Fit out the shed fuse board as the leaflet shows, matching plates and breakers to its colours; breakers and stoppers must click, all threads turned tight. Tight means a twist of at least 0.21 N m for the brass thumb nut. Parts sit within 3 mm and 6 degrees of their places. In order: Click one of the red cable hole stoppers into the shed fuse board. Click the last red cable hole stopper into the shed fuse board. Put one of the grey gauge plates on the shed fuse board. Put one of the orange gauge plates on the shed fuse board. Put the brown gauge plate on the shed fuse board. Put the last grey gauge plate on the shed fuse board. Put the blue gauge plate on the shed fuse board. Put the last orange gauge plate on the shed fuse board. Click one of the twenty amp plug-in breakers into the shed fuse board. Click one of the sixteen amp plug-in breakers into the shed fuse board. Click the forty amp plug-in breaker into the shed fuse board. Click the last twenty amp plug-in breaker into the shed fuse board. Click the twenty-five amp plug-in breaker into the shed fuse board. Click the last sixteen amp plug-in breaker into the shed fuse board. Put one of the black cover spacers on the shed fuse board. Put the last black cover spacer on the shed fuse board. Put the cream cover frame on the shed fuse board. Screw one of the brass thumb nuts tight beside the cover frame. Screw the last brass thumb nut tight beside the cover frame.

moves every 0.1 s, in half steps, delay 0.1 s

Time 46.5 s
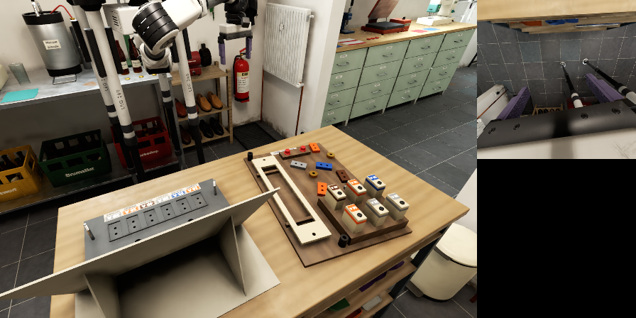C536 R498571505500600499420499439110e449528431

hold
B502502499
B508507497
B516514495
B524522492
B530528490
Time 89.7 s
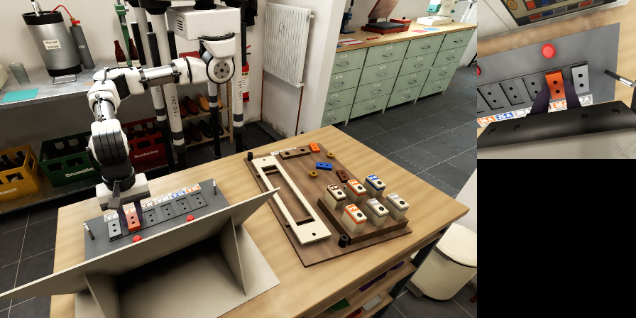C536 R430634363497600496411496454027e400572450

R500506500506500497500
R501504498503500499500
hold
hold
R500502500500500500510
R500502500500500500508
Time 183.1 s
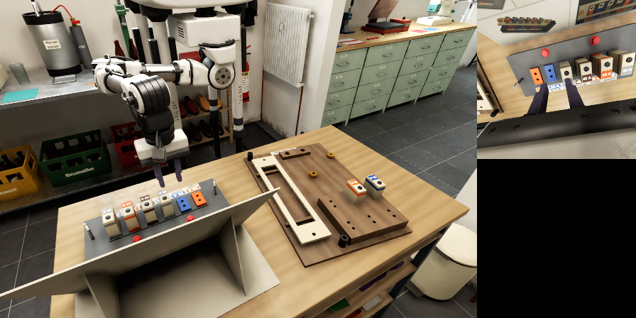C536 R459608374500600501411500455033e404562445

R607488511500504500500e539482446
R609500512500504500500e542490445
R607502511500504500500e547490444
R609506512500504500500e555490443
R610504510501504498500e559490443
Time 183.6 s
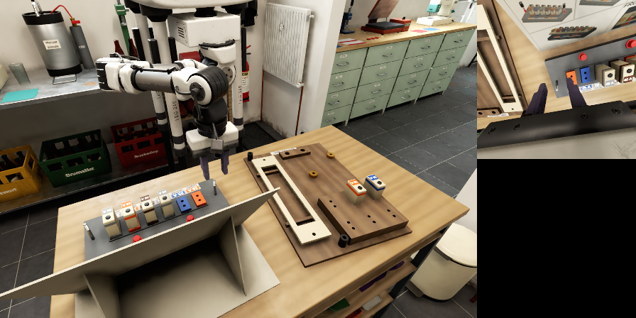C536 R488605377499600501409499458038e415558431

R610504510501504498500e564492443
R609504512e569492446
R609506512498504499500e574494448
R609504512e578494450
R607504511500504500500e583494453
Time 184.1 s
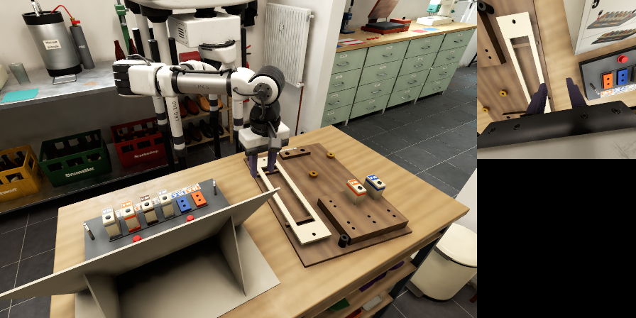C536 R518607380499600500408500462038e433555415

R607506511501504498500e587496458
R609506512501504498500e591498464
R609504512498504499500e595498468
R609504512498504499500e597500474
R609504512e599500479
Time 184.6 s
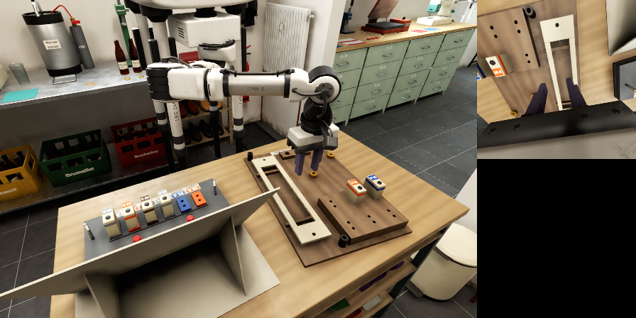C536 R548608383499600500406500465038e457554404

R609504512500504500500e600502485
R609504512e602504490
R607508511499504497500e603506497
R607510511499504497500e601510505
R607514511498504499500e605514510
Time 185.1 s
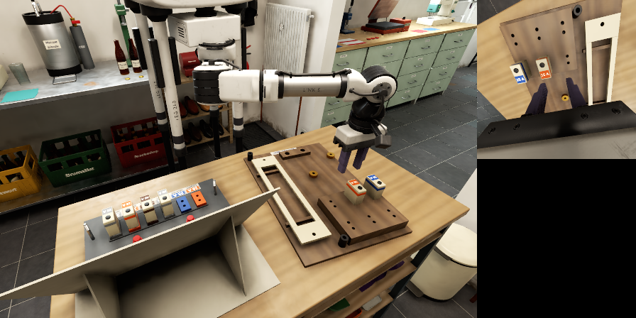C536 R577609386500600501405500468038e485555401

R603520511e601516514
R578530507498502499500e576518515
R548534503e547520509
R521522499e519512503
hold
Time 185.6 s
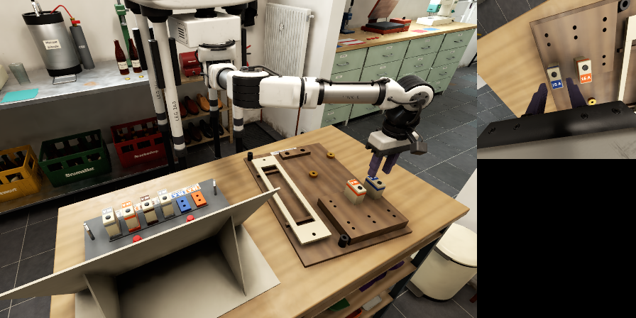C536 R598616388500600500405500470038e508559404

R500502500
hold
R500502500
R500514500
R498530499500498500500
R499538497
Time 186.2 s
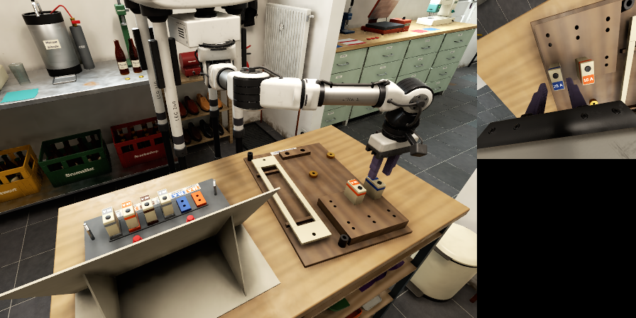C536 R598618388500600500405500470038e509561404

R499536497
R500532500
R499528502
R500516500
R500506500
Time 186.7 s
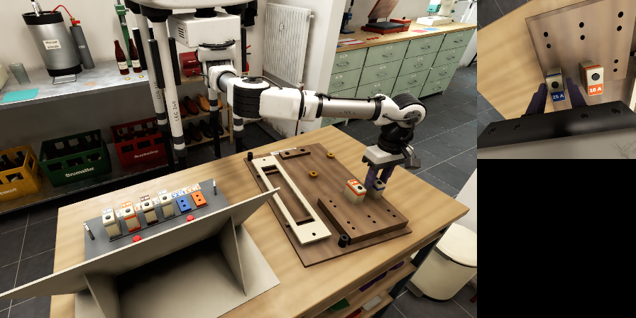C536 R598627388500600500405500469038e509566403

hold
R500500500500500500462
hold
hold
hold
hold
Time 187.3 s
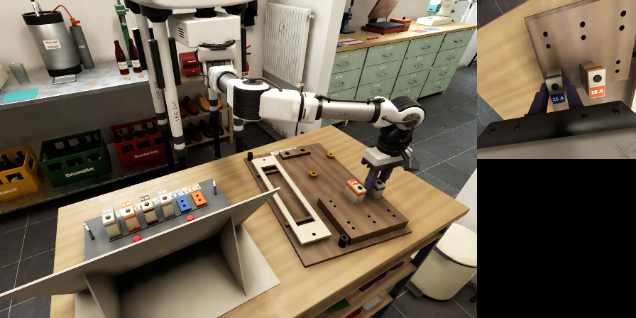C536 R598627388500600500405500469026e509566403

hold
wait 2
R500482500e499486502
R500466500e501476503
R500454500
R497450501
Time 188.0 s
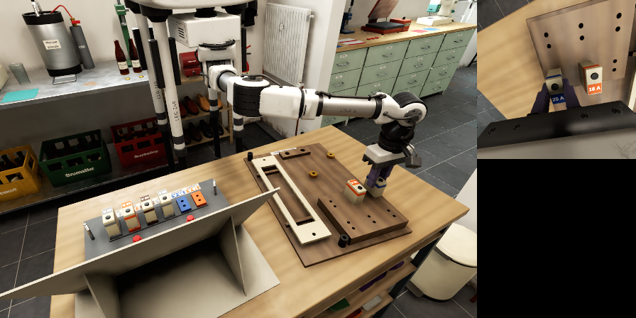C536 R598624388500600500405500469025e509563403

R485434499
R468420497e470458500
R439424495500498500500e442456495
R415444494502496501500e417466491
R398468492502496501500e402480489
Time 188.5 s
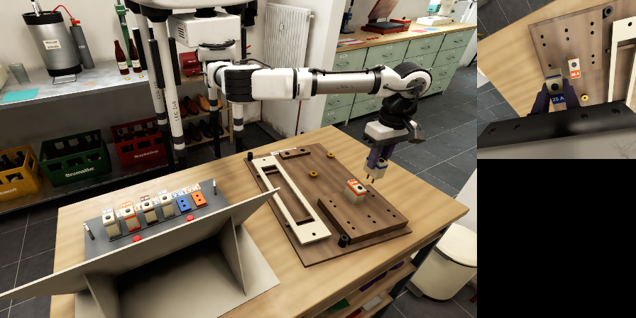C536 R591606387500600499405500469025e502554403

R392486491502496501500e395490493
R391498493502496501500e393496498
R389504492502496501500e393500503
R389508492500496500500e393504510
R389510492500496500500e395506515
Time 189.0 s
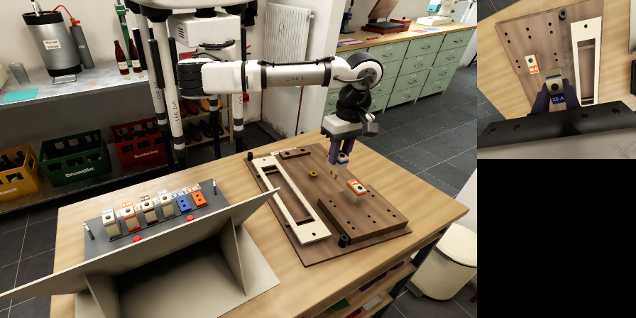C536 R562602385500600500406500465025e474551402

R389508492502496501500e399508522
R389506492502496501500e402508528
R389510492e404512533
R389508492499496502500e407512540
R389506492e412512544
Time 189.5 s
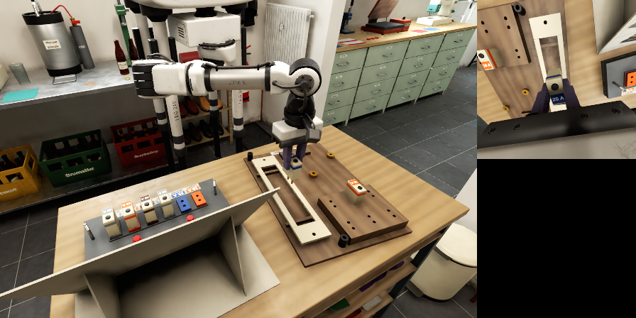C536 R529605383500600500408500462025e441554411

R391508493502496501500e416514549
R391508493502496501500e420512553
R389506492500496500500e425514558
R389506492500496500500e428514560
R391508493500496500500e436516559
